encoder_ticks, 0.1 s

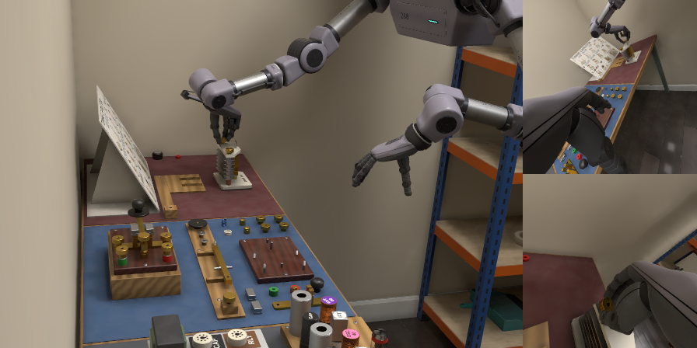R joints 45 -1 31 -20 -111 150, 514 -338 133, -4 -3 -100, -87 -50 5, 18, tips 15 30 124, 22 64 125, 5 63 124, -12 43 55, -28 40 51. L joints -17 37 127 56 -68 -30, 369 289 189, 3 -4 -100, -64 77 -5, 96, tips 15 12 123, 26 -105 124, 5 -106 125, -16 -106 122, -40 -102 103. Torso joints 564. Base. Camera 1276 1428 721, -43 -84 -34, -90 44 5
2564,2034,2401,1817,781,3753,18,15,30,124,22,64,125,5,63,124,-12,43,55,-28,40,51,1857,2467,3489,2680,1276,1704,96,15,12,123,26,-105,124,5,-106,125,-16,-106,122,-40,-102,103,564,0,0,2048

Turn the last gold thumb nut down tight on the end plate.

2550,2032,2426,1801,778,3728,17,15,30,124,22,65,125,5,64,124,-12,42,56,-28,39,51,1857,2466,3489,2679,1275,1703,96,15,12,123,26,-105,124,5,-106,125,-16,-106,122,-40,-102,103,564,0,0,2048
